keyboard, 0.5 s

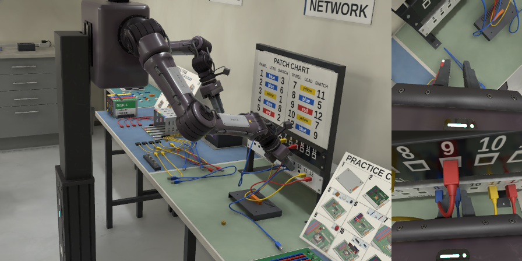R 373 645 1580, 61 74 28, 42 0 -91, 15. L 122 518 1824, 39 90 -18, -43 1 -90, 23. Base. Camera 805, 1 31 95, 100 -4 0

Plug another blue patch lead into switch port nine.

R> a12 r8 s5 z8
